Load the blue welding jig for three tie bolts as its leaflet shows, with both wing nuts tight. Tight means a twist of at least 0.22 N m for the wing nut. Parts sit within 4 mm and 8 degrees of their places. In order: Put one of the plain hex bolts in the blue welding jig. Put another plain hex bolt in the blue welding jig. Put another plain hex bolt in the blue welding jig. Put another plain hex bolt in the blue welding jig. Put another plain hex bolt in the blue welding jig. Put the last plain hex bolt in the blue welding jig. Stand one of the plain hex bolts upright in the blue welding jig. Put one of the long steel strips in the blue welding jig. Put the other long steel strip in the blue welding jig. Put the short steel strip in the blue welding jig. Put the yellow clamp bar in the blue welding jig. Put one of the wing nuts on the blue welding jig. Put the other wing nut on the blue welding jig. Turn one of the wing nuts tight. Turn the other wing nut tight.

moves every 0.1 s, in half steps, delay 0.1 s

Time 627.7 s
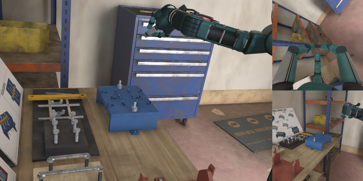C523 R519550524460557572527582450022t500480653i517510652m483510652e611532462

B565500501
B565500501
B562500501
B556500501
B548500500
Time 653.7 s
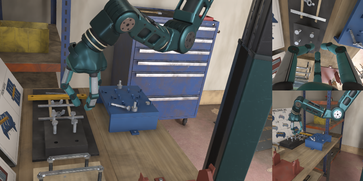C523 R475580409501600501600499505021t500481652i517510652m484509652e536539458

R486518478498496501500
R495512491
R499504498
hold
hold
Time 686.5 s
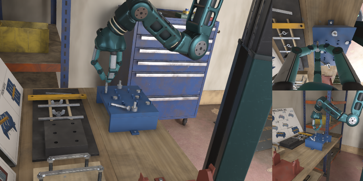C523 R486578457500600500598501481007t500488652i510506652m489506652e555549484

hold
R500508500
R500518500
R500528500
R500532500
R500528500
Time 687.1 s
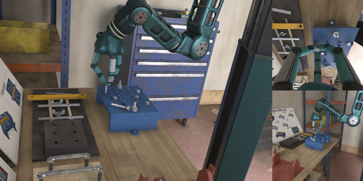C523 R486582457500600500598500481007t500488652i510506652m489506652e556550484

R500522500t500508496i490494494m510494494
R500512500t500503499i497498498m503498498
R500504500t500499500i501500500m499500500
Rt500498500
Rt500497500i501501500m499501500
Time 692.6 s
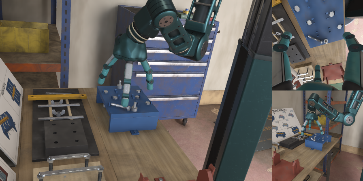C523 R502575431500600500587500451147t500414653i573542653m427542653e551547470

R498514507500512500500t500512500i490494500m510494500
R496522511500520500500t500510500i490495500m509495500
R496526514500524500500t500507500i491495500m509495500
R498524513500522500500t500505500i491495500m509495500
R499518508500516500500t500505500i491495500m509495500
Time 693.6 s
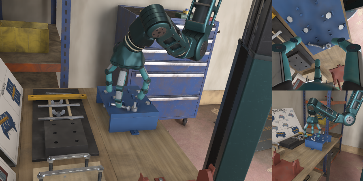C523 R501582434500600500575500434090t500442653i544525653m456526653e551547471

Rt500508499i490494490m510494490
Rt500508499i490494486m510494486
Rt500511496i490494489m510494488
Rt500512491i490494493m510494493
Rt500511488i491495497m509495497
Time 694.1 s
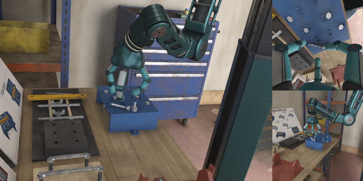C523 R501582434500600500575500434054t500457650i527516638m473516638e551547471

Rt500511488i495497499m505497499
Rt500510493i497498500m503498500
Rt500508497
Rt500506499
Rt500505500
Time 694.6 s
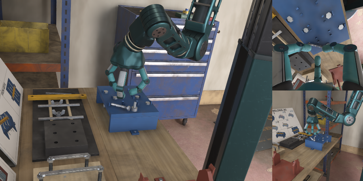C523 R501582434500600500575500434032t500473637i520511637m480512637e551547471

Rt500497500i495497497m505497497
R500502500t500502500i500500499m501500500
R502510499500504500500i501501501
R502520499500506500500m498501501
R500524500500506500500i501501501
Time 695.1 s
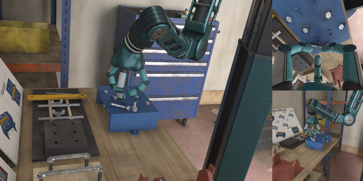C523 R501583434500600500574500432028t500477637i519511636m481511636e552547471

R500524500500504500500
R501522502
R500520500
R500520500
R501520502
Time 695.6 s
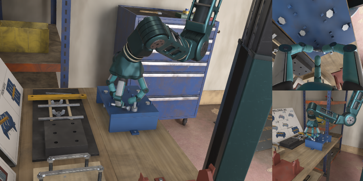C523 R501589434500600500572500431028t500477637i520511637m481511636e552547472

R501518502
R500516500
hold
R500504500
Rt500502500i498499500m502499500
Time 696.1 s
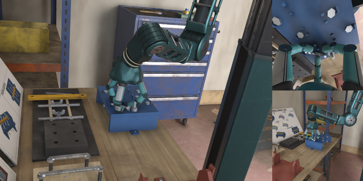C523 R501593434500600500572500431028t500478636i519511636m481511636e553548473

Rt500505500i496498500m504498500
hold
Rt500504501i496498501m504498501
Rt500503501i497498501m504498501
Rt500503501i496498501m504498501
Rt500503500i496498500m504498500
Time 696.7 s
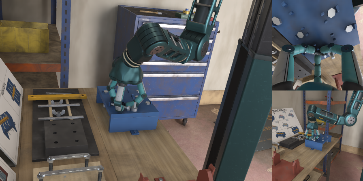C523 R501593434500600500572500431016t500484636i515508636m486508636e553548473

Rt500504500i496498500m500500501
Rt500504500i496498500m499500500
Rt500504500i500500501
Rt500504500i501501500
Rt500504500
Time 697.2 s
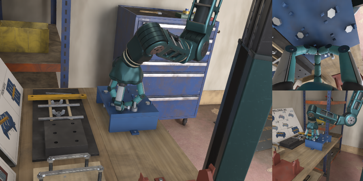C523 R501593434500600500572500431008t500489636i510506636m487508636e553548473

Rt500504500
Rt500504500
Rt500500499i499499500m501499500
R502504499t500500499i498499499m503498499
R502502499
R500496500
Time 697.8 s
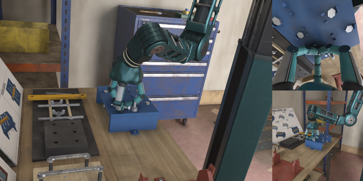C523 R501593434500600500572500431007t500492636i510506636m486508636e553548473

R500488500
R500482500
R500482500
R500488500
hold
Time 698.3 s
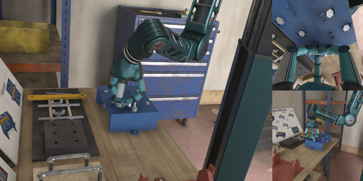C523 R501590434500600500572500431006t500492636i510506635m487508637e553547473

hold
hold
R500488500500498500500
R500476500500494500500
R501470492500486500500
R501472480500480500500
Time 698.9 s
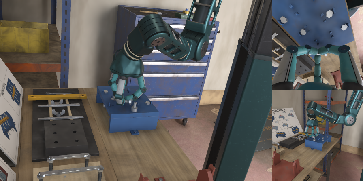C523 R501587433500600500574500432006t500492636i510506635m487508637e552547472

R501484465500472500500
R499494453500466500500
R501500449500464500500
R501500449500464500500m503498497
R502500448500462500500
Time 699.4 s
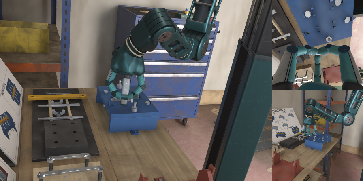C523 R501583424500600500589500454006t500492636i510506635m487508637e551546468

R502500448500462500500
R501500449497464500500
R502500451497464500500
R500500452500464500500
R500506455500466500500
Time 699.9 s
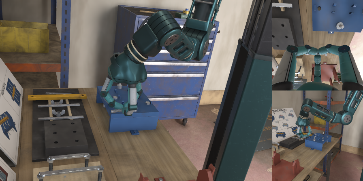C523 R501583410500600500599500487006t500492636i510506635m487507635e550544462

R502524469497476500500
R501540483497488500500
R500554494
R500560497
R500562500
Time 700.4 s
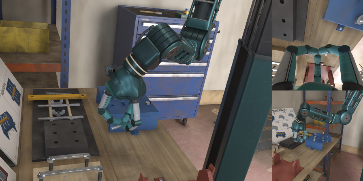C523 R501591402501600500600499506006t500492636i510506635m487507635e550543461

R501560502
R500552503
R500540500
R500528500
R500520500m501499499
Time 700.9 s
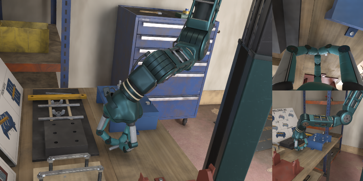C523 R501606402501600500600499506006t500492636i510506635m487507635e550544461

Rm501500500
R500504500t500499500i501500500m499500500
Rt500498501i502501501m499501501
Rt500497501m498501501
Rt500497500i503502500m498501500
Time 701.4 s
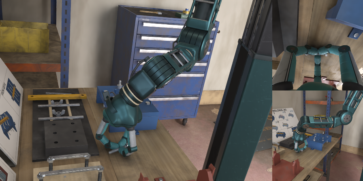C523 R501608402500600500600500506007t500491635i510506635m486508635e550544461

R501502502t500491501i506504500m494503500
Rt500485503i510506501m490506501
Rt500485502i511506501m490506501
Rt500488501i509505501
R498502501t500492501i502501501m499501501
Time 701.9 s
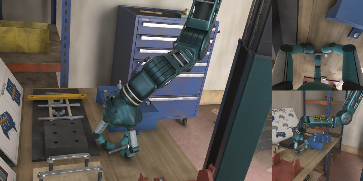C523 R502608402500600500600500506030t500479636i519511636m477513636e550544461

R498492501500504500500t500498501m501499501
R500480500500508500500t500503501i497498501m504498501
R502458490500516500500t500505500m504497500
R506442479500522500500t500502499i498499499m502499499
R509440465500526500500t500502499i497498498m502499498
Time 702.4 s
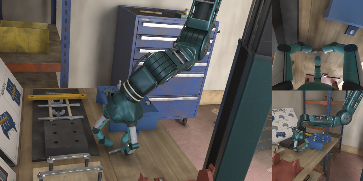C523 R502604402500600500600500499032t500475637i520512637m478512637e550543460

R513448460502526499500t500499500i499500500m501500500
R511462464502518499500t500501499i498499499m503498499
R507478478502510499500i498499499
R503490492t500501500i499500500m501500500
R500496497500502500500t500501500i499499500m501499500
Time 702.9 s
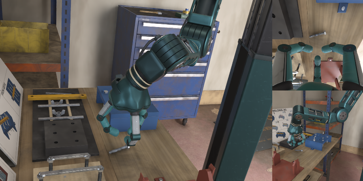C523 R504592393500600500598500481026t500477635i518510635m482511635e548538450

Rt500501501i502501501m499501501
Ri502501501
R500502503t500500501
R501508510500504500500
R502516517500510500500
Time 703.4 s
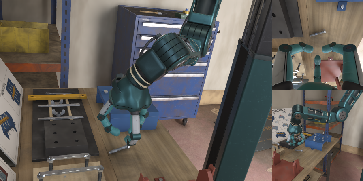C523 R504591393500600500598500480027t500478636i519511636m481511636e548538450

R506530532500518500500
R508542543500524500500
R508544543500522500500
R506538534500518500500
R504528520500512500500
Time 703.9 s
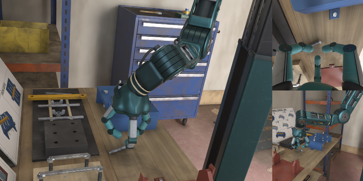C523 R506600401500600500593500464027t500478637i519511636m481511636e550541455

R502522509
R501520502
R500522500
R499518498
R500514500
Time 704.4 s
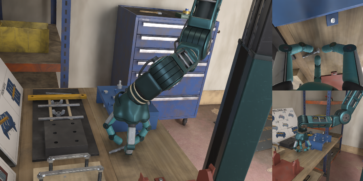C523 R507607404500600500591500459027t500478637i519511636m481511636e550542457

R500510500
hold
hold
Rt500503501i498499501m502499501
Rt500505501i496498501m504498501
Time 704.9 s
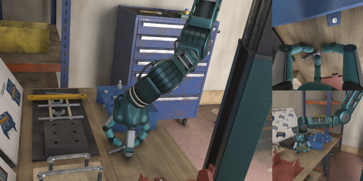C523 R506608404500600500591500460027t500478636i519511636m481511636e550542456

hold
Rt500504500i496498500m504498500
Rt500503500i496498500m504498500
Rt500503500i496498500m504498500
Rt500503501i496498501m504498501
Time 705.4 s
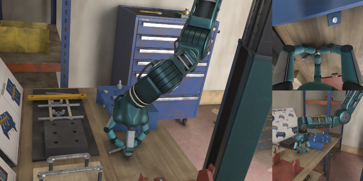C523 R506608404500600500591500460014t500485636i513508636m486508636e550542456

Rt500503501i496498501m504498501
Rt500504501i496498501m504498501
Rt500500499i499500499m501499499
R500506503t500500499i498499498m502499498
R494504505502508499500
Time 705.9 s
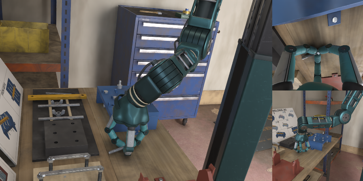C523 R506608404500600499591500460008t500487636i511506636m489506637e550542456

R487500506503516500500i499499499
R478500506500520500500m501499499
R473500505500522500500
R480502504500516500500
R487502501
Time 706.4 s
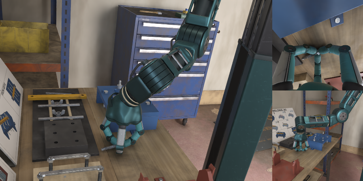C523 R502608405500600500584500446008t500487636i511506636m489506636e547540454

R492502497
R495502497
R496502498
hold
hold
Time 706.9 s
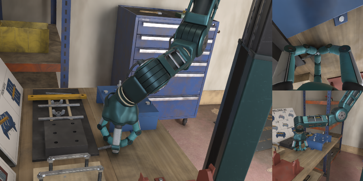C523 R500608405500600500583500445008t500487636i511506636m489506636e545539452

R499500498
R499498498
R499494498
R499488498
R499486498
R499488498
R497490500
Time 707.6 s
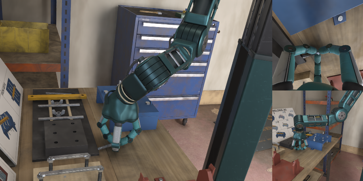C523 R500606405500600500584500445008t500487636i511506636m489506636e546539453

R497490500
R496488498
R496488498
R495488497
R495490497t500501499m501499500
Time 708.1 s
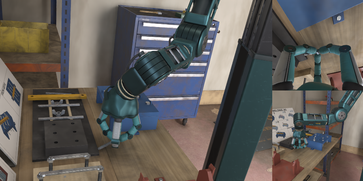C523 R499603404500600500584500445009t500487636i512507636m489506636e545539453

R495490497
R493490498
R492490497i497498498
R493490495i497498499m502499499
R493490495
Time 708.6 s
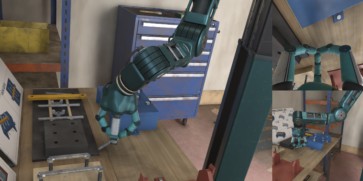C523 R498600404500600500584500445008t500488636i512507636m490506636e545538452

R492492497
R492494497
R492494497
R492494497
R492496497m500500499
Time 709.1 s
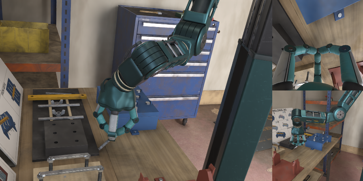C523 R497598403500600500584500445007t500488635i511507636m491505636e544537451

R490496495
R489496496
R489498496
R490498495
R490500495
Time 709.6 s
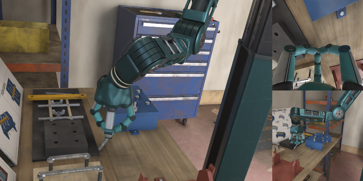C523 R495596402500600500584500445006t500488635i510506635m491505635e542536449

R489500496
R489500496
R489500496
R490502495
R490502495
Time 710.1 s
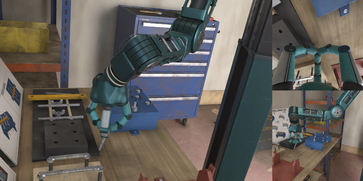C523 R492594401500600500584500445006t500488635i509505634m490506635e540535448

R490502495
R490502498
R490502498t500501500
R492504497
Rm501499500
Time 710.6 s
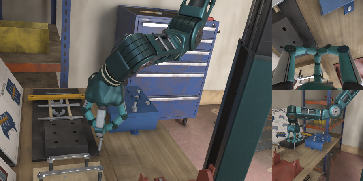C523 R489594399500600500584500445005t500488635i508505634m490506635e538533446

R499502498
R503494500
R504486502
R505478503t500501500
R505474503i499500500m501499500
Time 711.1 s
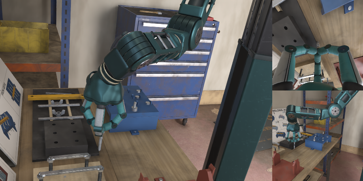C523 R489592399500600500583500445004t500489635i508505635m491505635e538533446

R503476503t500504501i497498501m503498501
R501480502
R501488502t500504501i497498501m504498501
Rt500501499i498499499m502499499
Rt500503498i497498497m504498497
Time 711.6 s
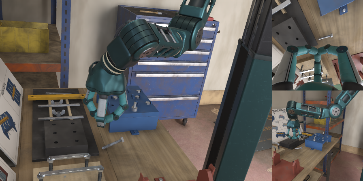C523 R490587400500600500584500445000t500492637i507504637m493504638e539533446

Ri496498497
hold
hold
R507506502500502500500
R517516504500506500500t500498499i501501499m499501498
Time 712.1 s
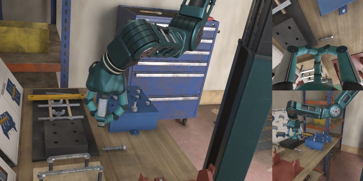C523 R490587400500600500584500445000t500492637i507504637m493504637e539533446

R535530509500512500500t500490501i508505500m492505499
R550542512500516500500t500486500i513507500m488507500
R559552512500518500500
R562556513500520500500
R547554512500516500500
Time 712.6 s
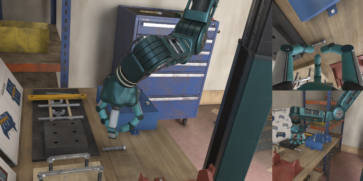C523 R500596402500600500577500436023t500479637i517510636m483510637e544537449

R528546508500510500500
R513534502
R503522500
R500514500
R500512500
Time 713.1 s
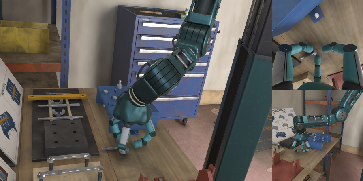C523 R507607403499600500571500430028t500477637i520511637m481511637e547538450

hold
hold
Rt500504500i498499500m503499500
Rt500506500i496498500m504497500
hold
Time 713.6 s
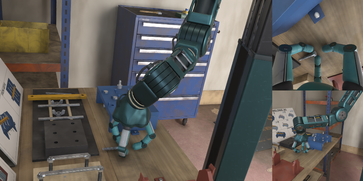C523 R507608403500600500571500430027t500478637i519511636m481511637e547538450

R500502500t500504500i496498500m504497500
Rt500503500i496498500m504497500
Rt500498500i496498500m500500499
Ri496498500m499500500
Ri496498500
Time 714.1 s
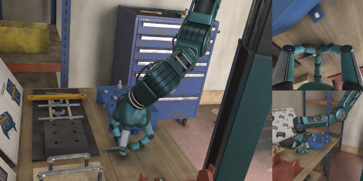C523 R507608403499600500571500430015t500484637i513508636m486508637e547538450

Ri496498500
Ri496498500
Ri496498500
Ri496498500
Ri496498500
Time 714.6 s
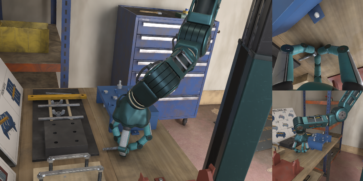C523 R507608403500600500571500430012t500482636i508504636m485509636e547538450

Rt500502499i499500499m502499499
hold
R498496501
R497492500
R496488498t500501500
